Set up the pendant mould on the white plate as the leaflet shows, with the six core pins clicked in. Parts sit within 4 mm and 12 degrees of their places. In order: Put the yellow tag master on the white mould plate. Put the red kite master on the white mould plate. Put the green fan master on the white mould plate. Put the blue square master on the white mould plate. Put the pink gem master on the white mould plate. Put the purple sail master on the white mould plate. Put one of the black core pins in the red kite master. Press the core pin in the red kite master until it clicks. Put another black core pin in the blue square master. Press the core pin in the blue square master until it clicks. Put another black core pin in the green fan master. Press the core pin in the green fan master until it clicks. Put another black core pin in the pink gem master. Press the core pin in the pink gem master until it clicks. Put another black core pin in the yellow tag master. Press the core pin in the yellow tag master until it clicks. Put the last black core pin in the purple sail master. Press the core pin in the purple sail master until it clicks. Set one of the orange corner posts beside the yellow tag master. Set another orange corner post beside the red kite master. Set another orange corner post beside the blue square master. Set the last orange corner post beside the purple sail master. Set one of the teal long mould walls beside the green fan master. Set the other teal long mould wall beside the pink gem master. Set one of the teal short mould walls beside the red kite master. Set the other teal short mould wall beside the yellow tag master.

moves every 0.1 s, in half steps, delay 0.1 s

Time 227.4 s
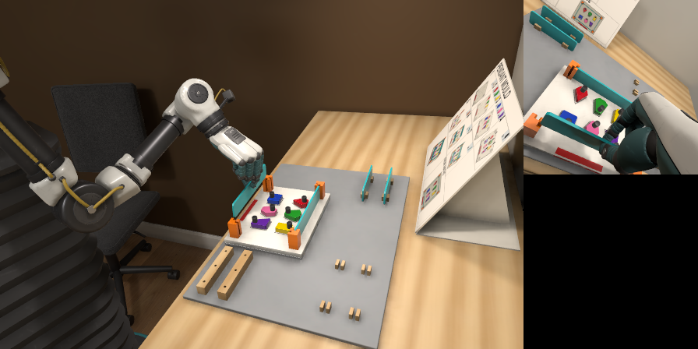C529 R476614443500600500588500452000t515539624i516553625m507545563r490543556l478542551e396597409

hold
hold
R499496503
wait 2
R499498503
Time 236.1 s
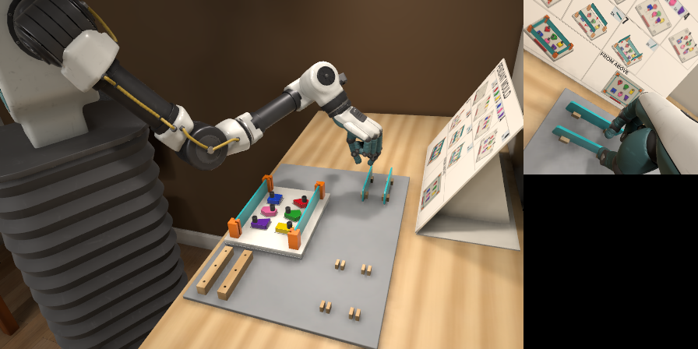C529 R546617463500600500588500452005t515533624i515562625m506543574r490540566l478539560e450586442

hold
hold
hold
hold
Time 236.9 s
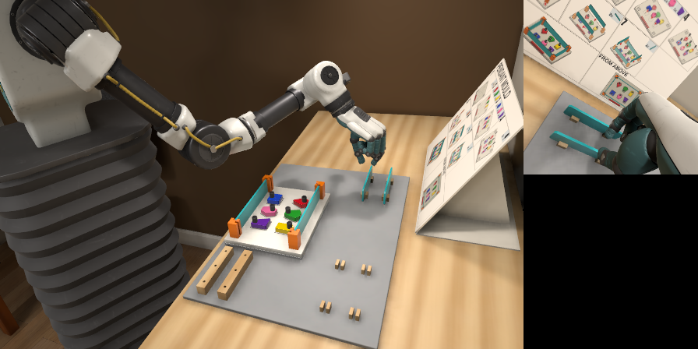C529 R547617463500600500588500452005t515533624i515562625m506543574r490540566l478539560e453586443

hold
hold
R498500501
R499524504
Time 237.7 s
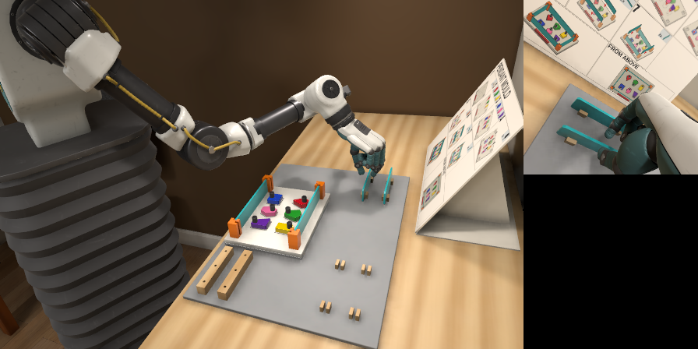C529 R547626464500600500588500452005t515533624i515562625m506543574r490540566l478539560e452587443

hold
hold
R496494501500500500500
hold
hold
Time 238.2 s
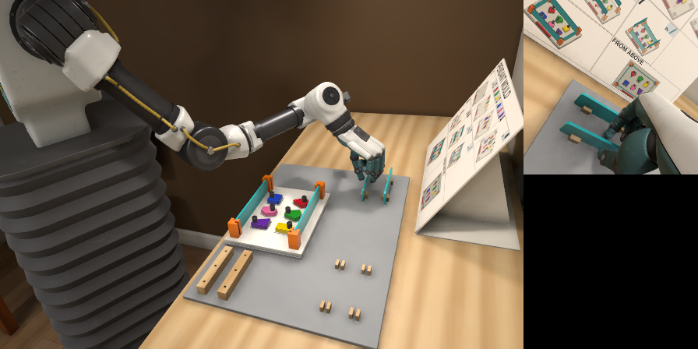C529 R547629464500600500588500452005t515533624i515562625m506543574r490540566l478539560e451587443

Rt500504500i500495500
hold
Ri500495500
Rt500503500i501495500
Rt500503500i501495500
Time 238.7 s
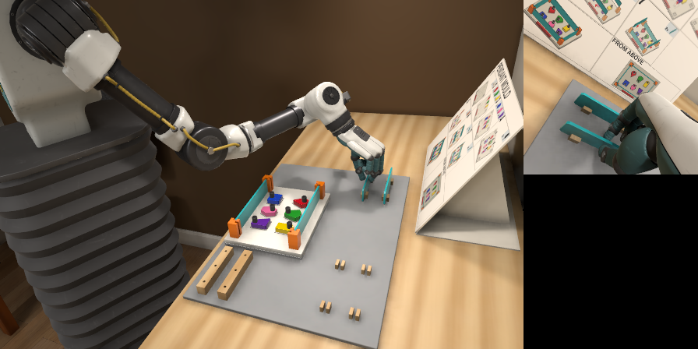C529 R547629464500600500588500452000t515536624i516557626m506543574r490540566l478539560e451587443

Ri501495500
Rt500499500i500498499
Rt501504498i501494497m500500499l500500499
Rt501510497i501490496m500500497r500500497l501500497
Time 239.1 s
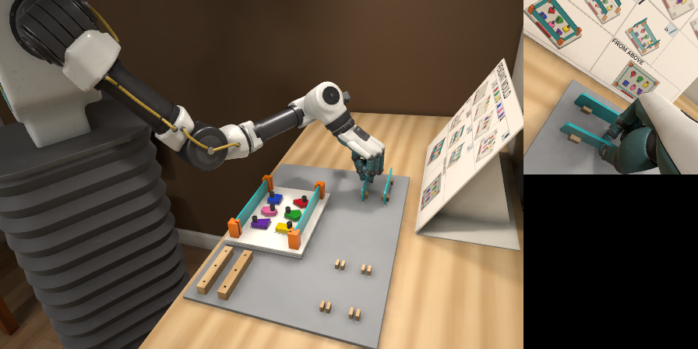C529 R547629464500600500588500452000t515537624i517554626m506543574r490540566l478539560e451587443

Rt501513495i502488495
R498478501t501512496m500500497r500500497l501501497
R498446501m500500497r500500497l501501497
R487414500500490500500m500500497
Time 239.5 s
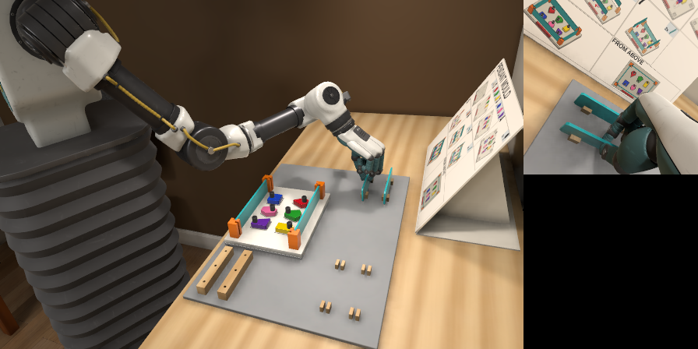C529 R547628464500600500588500452000t515539623i516553625m506543571r490540563l479539557e451587443

R470400498500474500500m500500497r500500497l500500498
R443418494500450500500m500500497r500500497l500500498
R421454491500426500500
R404484490500410500500m500500497r500501498l500501498
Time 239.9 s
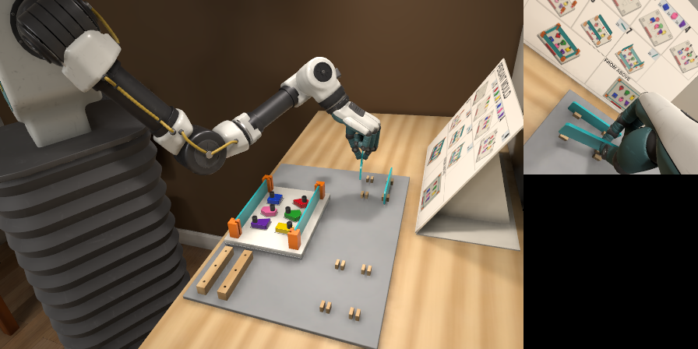C529 R542612464500600500594500467000t515539623i517553625m506544567r490540559l479540554e449589439

R399496490500402500500
R398498490500400500500
R398498492501400502500m500501498r499501499l500501499
R399498494501402502500
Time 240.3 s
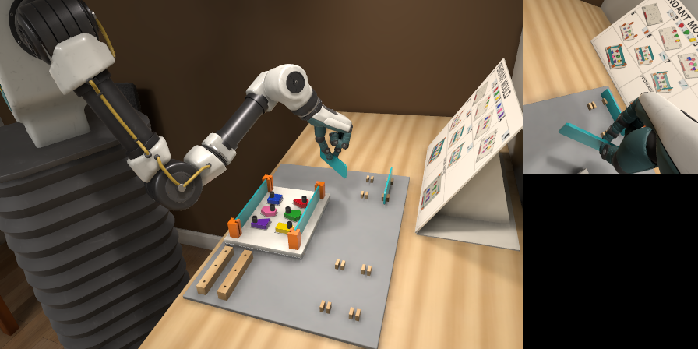C529 R523610461501600500595499530000t515539623i517553625m507544565r491541558l479541552e438596417

R405500494501408502500
R420506495501424502500r500501499
R442516498501446504500
R466520501503468503500
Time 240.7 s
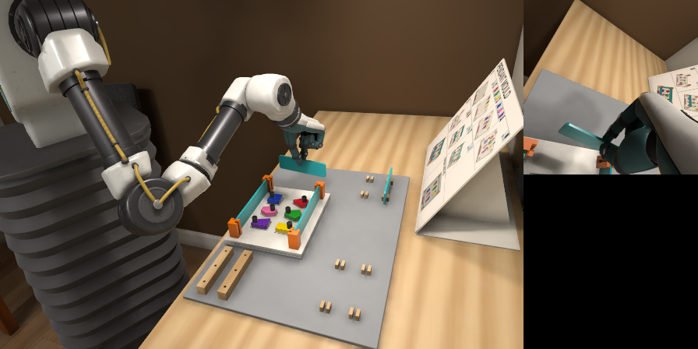C529 R505610459501600499561500580000t515539623i517553625m507545563r490541557l478541551e436589389

hold
R497504503
R501498502500500500500
R499498503
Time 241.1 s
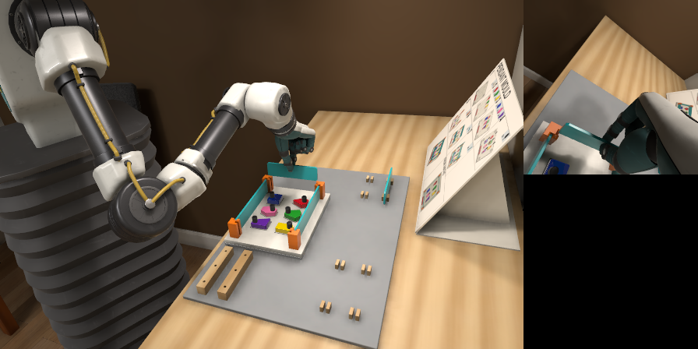C529 R501613459500600500548500587000t515539623i517553625m507545563r490542556l478541551e436586383

hold
R499500503500502500500
R501502502502504499500
R499504503
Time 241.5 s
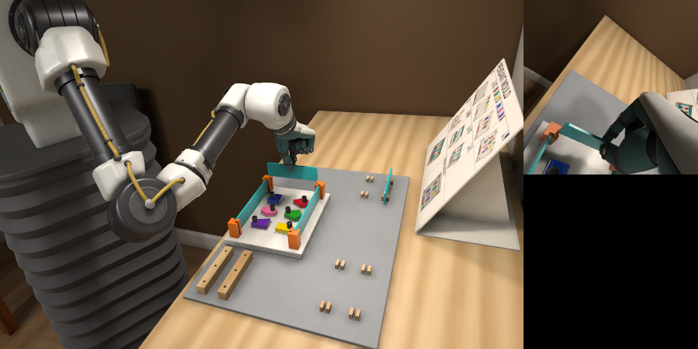C529 R501614459500600500549500587000t515539623i517553625m507545563r490542556l478541551e436586383

hold
R499502503
R499504503
R499506503
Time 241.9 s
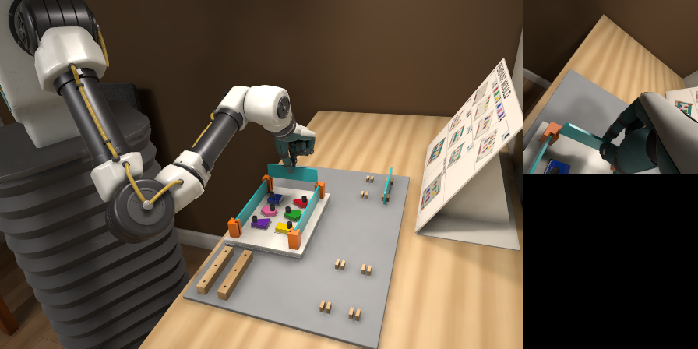C529 R501615459500600501550499587000t515539623i517553625m507545563r490542556l478541551e435587383

R499506503
R499508503
R499510503
hold
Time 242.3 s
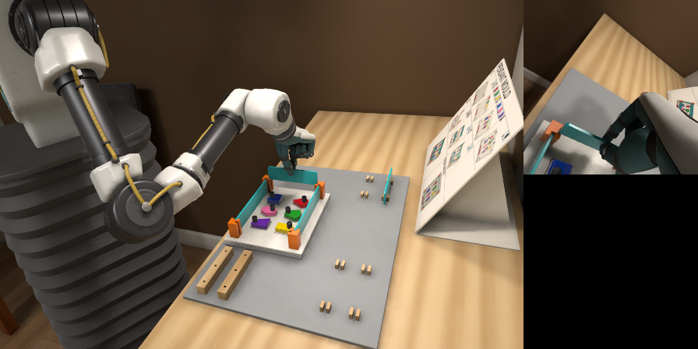C529 R501617459500600501550499587000t515539623i517553625m507545563r490542556l478541551e434588384

hold
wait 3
R501498504
hold
hold
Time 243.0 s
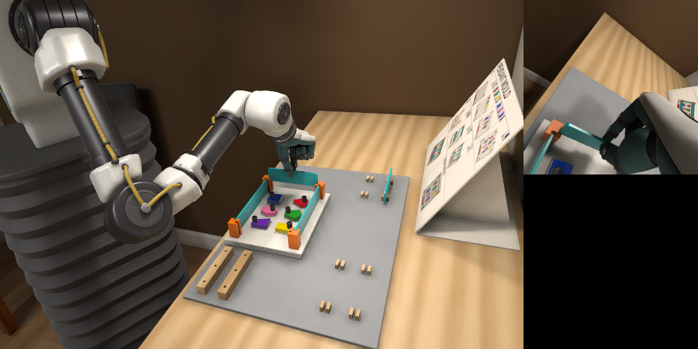C529 R501617459500600501550499587000t515539623i517553625m507545563r490542556l478541551e433588384

hold
R499508503
R499518503
R499524503
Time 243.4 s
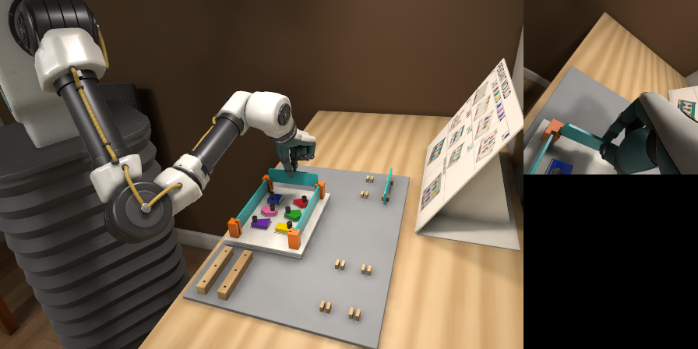C529 R501618460500600501550499587000t515539623i517553625m507545563r490542556l478541551e433589385

R499524503
R498522501
R498520501
R498512501
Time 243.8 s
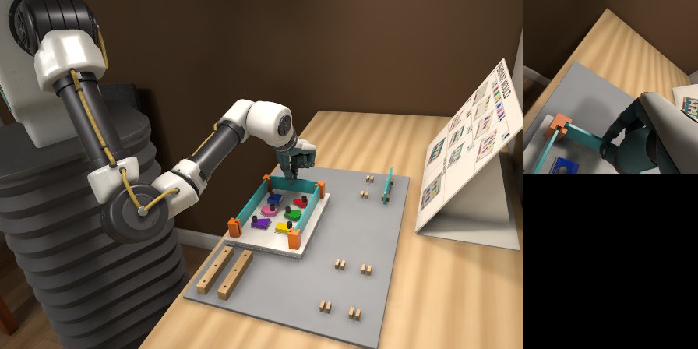C529 R501623459500600501550499587000t515539623i517553625m507545563r490542556l478541551e430591387

R499504503
Rt503511496i502489496r500501499
hold
hold
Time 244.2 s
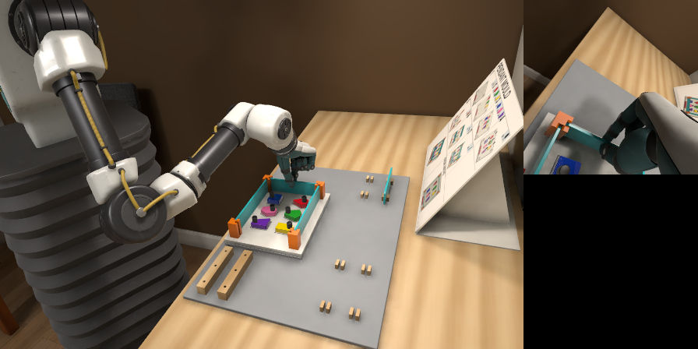C529 R501625459500600501550499587000t515539623i517553625m507545563r490542556l478541551e430591388

Rt501506498i501494498
Rt499500500i500500499r500499500
Rt500498500i500502500
Rt500496500i499504500
Rt500496500i499504500
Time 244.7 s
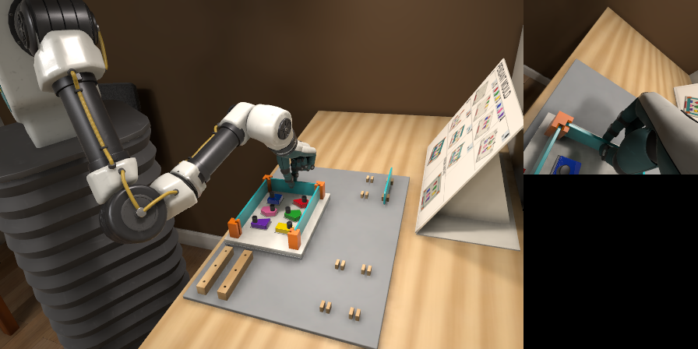C529 R501625459500600501550499587000t515537624i517554625m507545563r490542556l478541551e430591388

hold
Ri499504500m500501503r500499502l500500503
Rm500499504r500499506l500499503
Ri499503500m500499508r500499505l501498506
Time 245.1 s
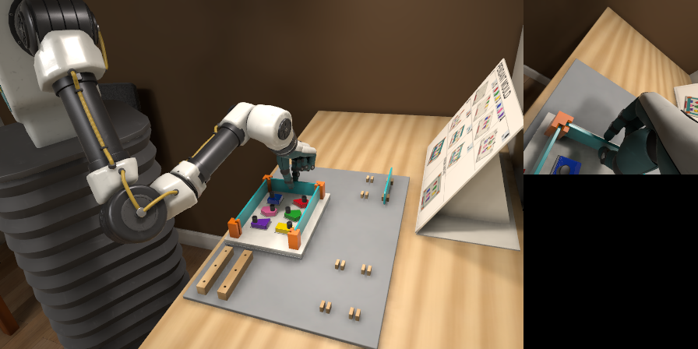C529 R501625459500600501550499587003t515534624i516559625m507545564r490541557l478541552e430591388

Rt500499500i500502500
Rt500499501m500501504r500501504l500500503
Rm500500502l500500502
Rm500500502l500500502
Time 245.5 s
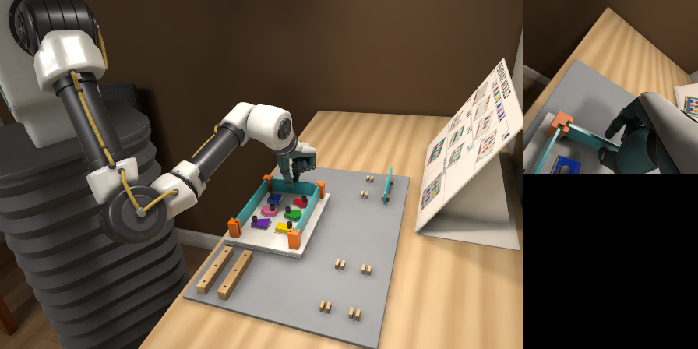C529 R501625459500600501550499587005t515533624i516562625m507544571r490541563l478540557e430591388

R501492502r500500502
R505466503500506500500m500500502
R520442502500516500500r500499501
R560446503497546499500
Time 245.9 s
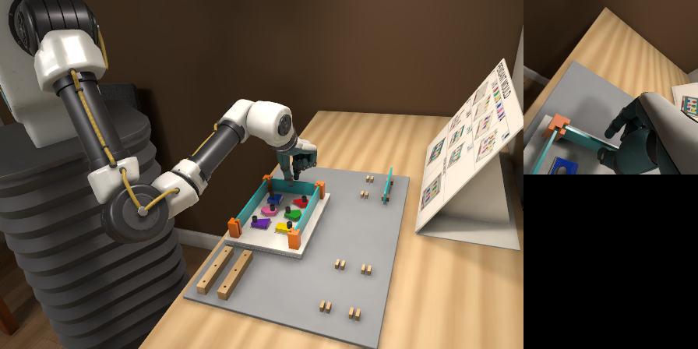C529 R501621459500600501552499585005t515532625i516562625m507544574r490541565l479540559e431591387

R602472502498578501500
R626492504498598501500
R632500504498602501500
R630502503497602499500
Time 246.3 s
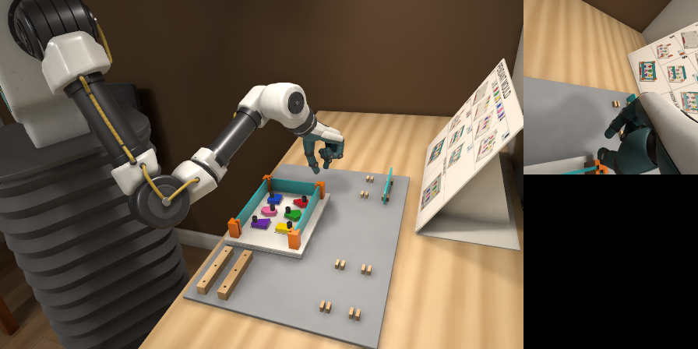C529 R521616459500600501588500548005t515532625i516562625m507544574r490540566l479540559e437594402

R625502502497598499500
R613500502497590499500
R600500502497580499500
R585500501497570499500
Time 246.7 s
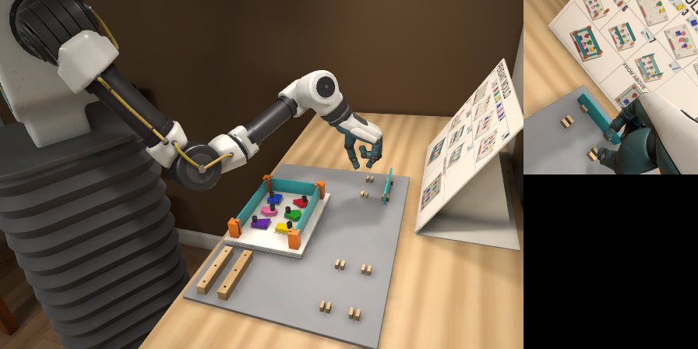C529 R545617459499600500599501486005t515533625i516562625m507544574r490540566l479540559e449591428

R572498501497558499500
R551496500497544499500
R523496501
R504496501499508498500
